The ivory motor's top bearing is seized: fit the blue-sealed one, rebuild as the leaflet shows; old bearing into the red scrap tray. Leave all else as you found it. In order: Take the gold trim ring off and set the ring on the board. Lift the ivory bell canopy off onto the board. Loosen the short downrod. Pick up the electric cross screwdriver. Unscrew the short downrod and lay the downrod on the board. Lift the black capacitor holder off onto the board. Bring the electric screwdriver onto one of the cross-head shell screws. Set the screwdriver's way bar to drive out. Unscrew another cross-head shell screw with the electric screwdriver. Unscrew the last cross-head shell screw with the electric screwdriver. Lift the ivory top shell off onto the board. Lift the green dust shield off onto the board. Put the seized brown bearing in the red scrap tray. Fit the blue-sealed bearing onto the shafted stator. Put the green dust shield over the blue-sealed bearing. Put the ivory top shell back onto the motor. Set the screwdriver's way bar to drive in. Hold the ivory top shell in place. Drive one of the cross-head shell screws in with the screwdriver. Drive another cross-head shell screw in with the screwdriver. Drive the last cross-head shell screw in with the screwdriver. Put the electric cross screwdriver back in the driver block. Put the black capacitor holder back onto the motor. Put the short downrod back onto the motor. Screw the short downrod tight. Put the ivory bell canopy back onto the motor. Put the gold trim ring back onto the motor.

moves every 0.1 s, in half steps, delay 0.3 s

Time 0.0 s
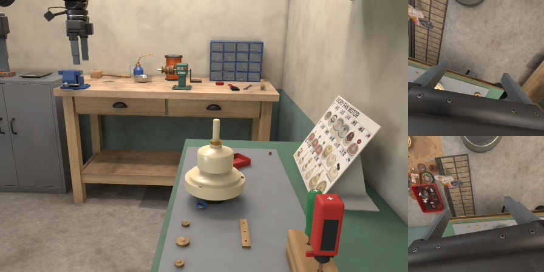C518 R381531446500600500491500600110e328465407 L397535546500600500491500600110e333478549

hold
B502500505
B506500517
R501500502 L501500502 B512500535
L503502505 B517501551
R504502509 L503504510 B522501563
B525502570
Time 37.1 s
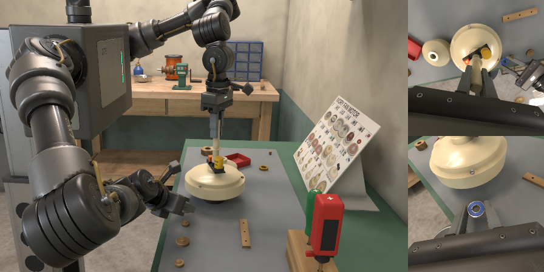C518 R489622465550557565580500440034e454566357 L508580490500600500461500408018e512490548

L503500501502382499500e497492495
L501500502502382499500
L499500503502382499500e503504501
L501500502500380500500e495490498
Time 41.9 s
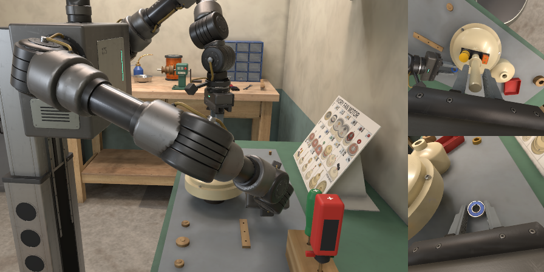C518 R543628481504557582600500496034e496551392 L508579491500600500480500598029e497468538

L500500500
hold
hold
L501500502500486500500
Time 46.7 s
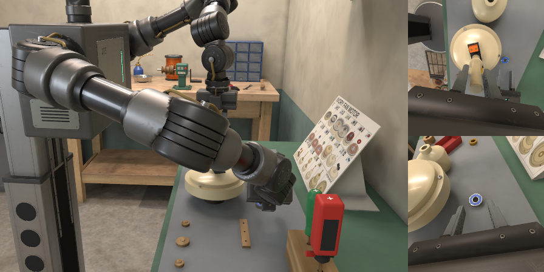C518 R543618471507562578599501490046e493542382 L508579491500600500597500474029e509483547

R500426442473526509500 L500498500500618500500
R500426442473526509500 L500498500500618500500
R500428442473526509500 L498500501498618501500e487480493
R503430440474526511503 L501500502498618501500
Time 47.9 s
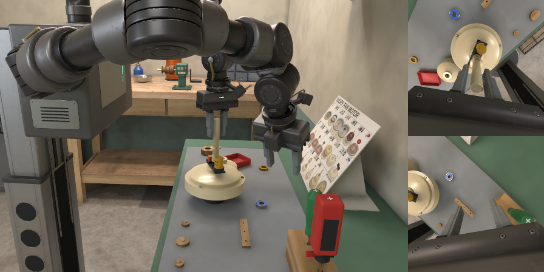C518 R545578433521593529578503437054e484498375 L508579491500600500407500464029e501472541

R523468426484530517500 L500498500498618501500
R523466426484530517503 L500500500500620500500e500498500
R521468427484530517500 L500500500500618500500
R520472425484530517500 L500500500500616500500e504504503
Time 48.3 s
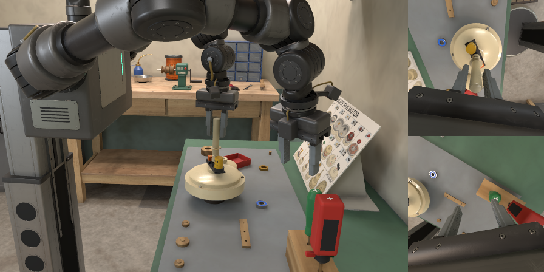C518 R550570416513598514560504420061e487490382 L508579490500600500415500553029e497468539

R516490425488526513500 L501500502500584500500
R508512427493524508500 L500500500500540500500
R503524438497518504500
R500524455498512501500
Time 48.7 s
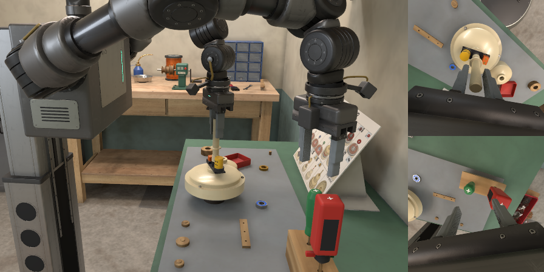C518 R554565403504600503543501410064e491488390 L508579490500600500472500596029e498468539

R499514476
L499500503500500500500
R499500503
R499500503500500500500 L499500503500500500480
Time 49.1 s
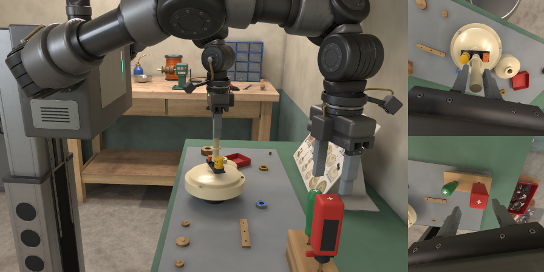C518 R555568390500600500531500405064e493491392 L508579490500600500490500599029e498468539

R500500500
hold
hold
hold
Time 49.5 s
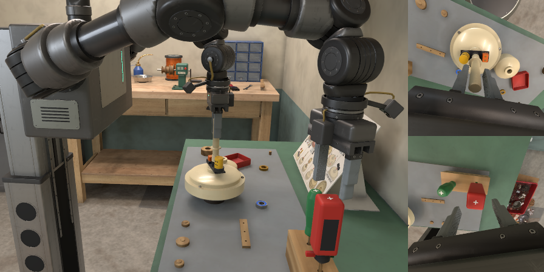C518 R555569389500600500530500405064e493492391 L508579491500600500490500599029e498468539

hold
hold
hold
hold
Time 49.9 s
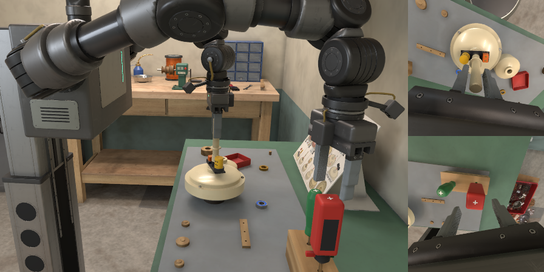C518 R555569389500600500530500405064e493492391 L508579490500600500490500599029e498468539

R500500500500530500500 L500500500500468500500
R500498500500572500500e500500500 L501500502500422500500
R500500500500602500500e500498500 L501500502500390500500
R500498500500608500500e500498500 L501500502500384500500
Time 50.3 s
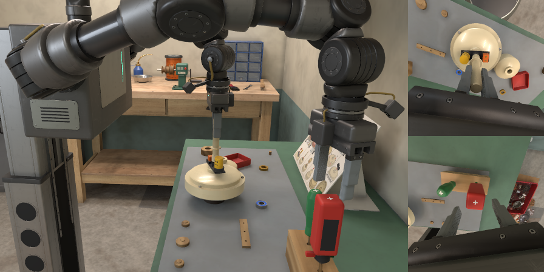C518 R555569389500600500529500404064e493492391 L508579490500600500489500599018e498469539

R499500503500610500500e500500500 L500500500500382500500
R498500501500608500500 L500500500500382500500
R498500501500608500500e499498498 L498500501500382500500
R500500500500610500500e501496502 L501500502500382500500
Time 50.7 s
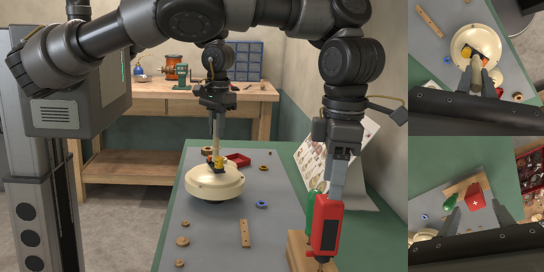C518 R555569389500600500470500405064e493492391 L508579490500600500431500572018e501471541

R500498500500610500500e502494504 L500500500500384500500
R500500500500610500500 L501500502500382500500
R500498500500608500500e503502501 L500500500499384498500
R500500500500608500500e501498502 L500500500500382500500
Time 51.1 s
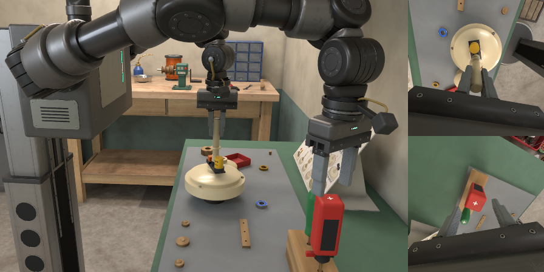C518 R555569389500600500412500453064e493492391 L508579490500600500400500497018e504475544

R498498501500608500500e501496502 L500500500500382500500
R498500501500608500500e500498500 L500500500500382500500
R500500500500610500500e501500502 L500500500500382500500
R501500502500610500500e501500502 L500500500502382499500
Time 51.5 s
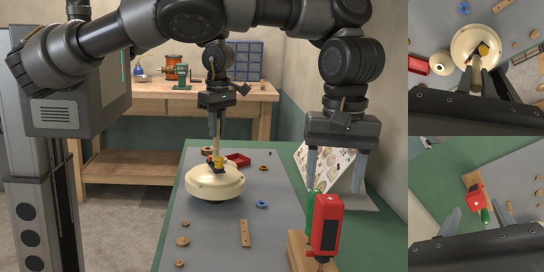C518 R555569389500600500407500537064e493492391 L508579490500600500443500418018e507480546

R500500500500608500500e500500500 L501500502502384499500
R498500501500606500500e500498500 L501500502500384500500
R498500501500578500500 L501500502500382500500
R501500502500536500500 L501500502502384499500
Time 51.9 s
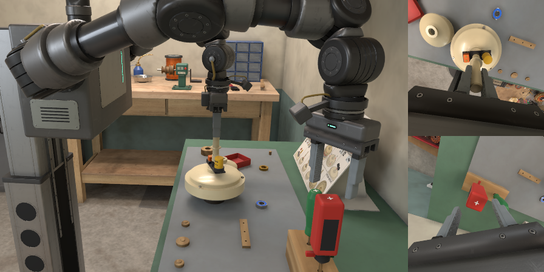C518 R555569389500600500452500588064e493492391 L508579490500600500513500401018e509483547

L500500500502382499500e506514499
R500500500 L500500500502382499500
L499500503502382499500e503506501
L499500503500382500500e497492499
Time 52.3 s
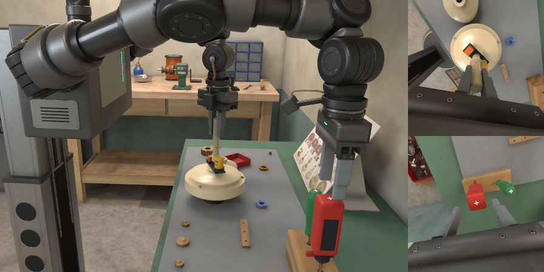C518 R555569389500600500504500600064e493492391 L508579490500600500582500443018e511487548

L499500503500380500500
L500500500502382499500
L500500500502414499500
L501500502500460500500
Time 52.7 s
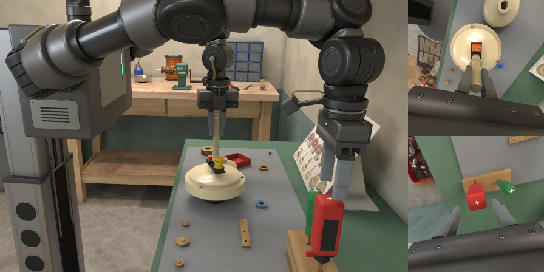C518 R555569389500600500504500600064e493492391 L508579490500600499598500522018e512488549

hold
L501500502500500500500
L500500500e496492496
hold
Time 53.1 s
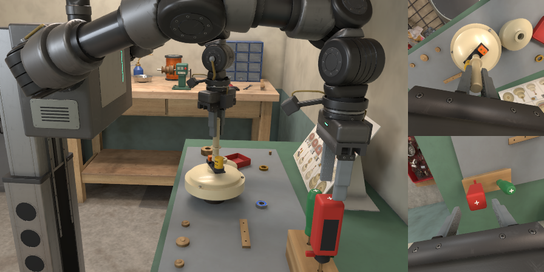C518 R555569389500600500504500600064e493492391 L508579490500600500569500573018e513490549

hold
L498500501500500500511
hold
L501500502
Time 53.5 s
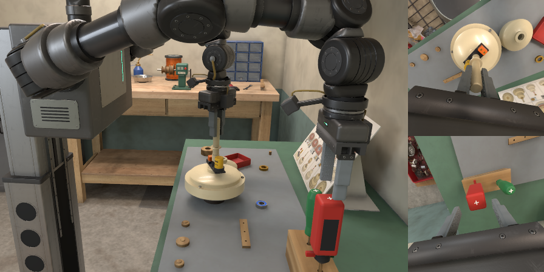C518 R555569389500600500504500600064e493492391 L508579490500600500568500573018e512489549

hold
L500500500500502500500
R500506500 L498500501500534500500
R498516501 L498500501500578500500
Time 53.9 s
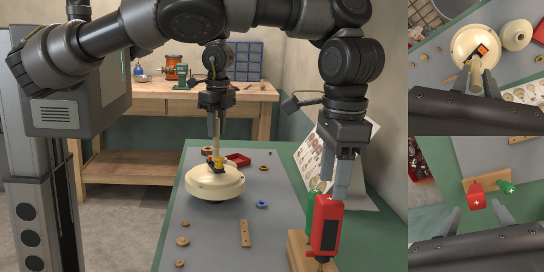C518 R555569389500600500504500600064e493492391 L508579491500600500568500573029e512489549

R498536501 L500498500500606500500
R501554502501500497500 L499498498500618500500e489478492
R500572500 L500500500500618500500
R500576500 L500500500500618500500
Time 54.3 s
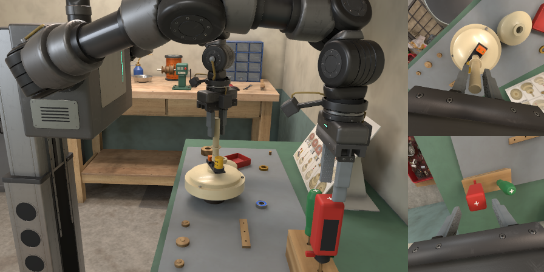C518 R555571389500600499504501600064e493494390 L508579491500600500589500545029e512488549

R500574500 L500500500500618500500e489482492
R503560501 L500500500499616498500
R500544500 L500500500499618498500
R498528501e502512499 L500498500500620500500e487480493
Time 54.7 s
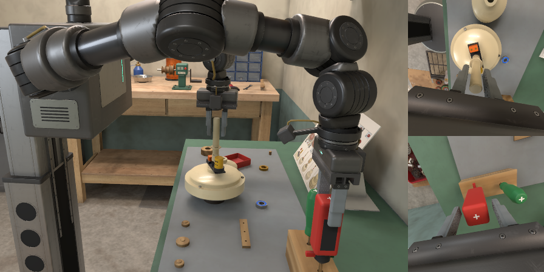C518 R555583389501600500504500600064e494501387 L508579491500600500596500474029e510485548

R500514500 L500498500500616500500
L498500501500616500500
L498500501500618500500e487478493
L500500500500618500500
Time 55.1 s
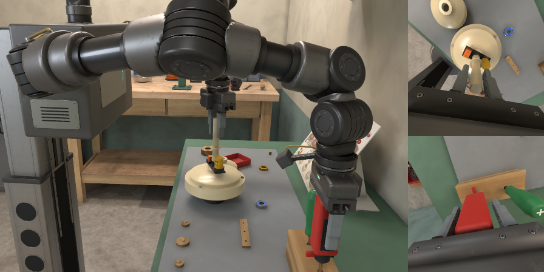C518 R555593389501600500504500600064e495507386 L508579490500600500545500411029e508481546

L500500500500618500500
L500500500500618500500e486480494
L500498500500618500500
L501498502500618500500
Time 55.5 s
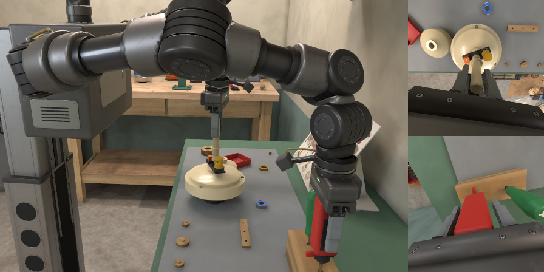C518 R555594389501600500504500600064e495507386 L508579490500600500465500407029e505477544

L498500501500618500500
L498500501500616500500e484480490
L500500500500618500500
L500500500500618500500
